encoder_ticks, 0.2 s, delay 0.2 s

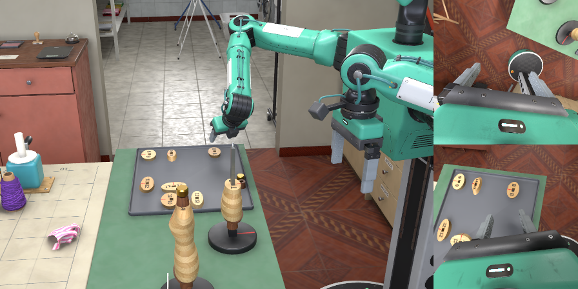R joints 96 50 -119 123 62 -103 155, 480 -356 959, 11 -63 -77, -98 -18 0, 57. L joints 149 75 -126 117 112 -103 40, 431 416 1227, 0 0 -100, 0 -100 0, 110. Torso joints 688. Base. Camera 906 1199 1714, -23 -87 -44, -97 26 -1
3142,2619,690,3445,2757,874,3810,57,3749,2902,613,3380,3325,874,2503,110,688,0,0,2048

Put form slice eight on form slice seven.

3095,2728,681,3343,2752,910,3828,57,3749,2900,613,3378,3326,872,2503,110,687,0,0,2048
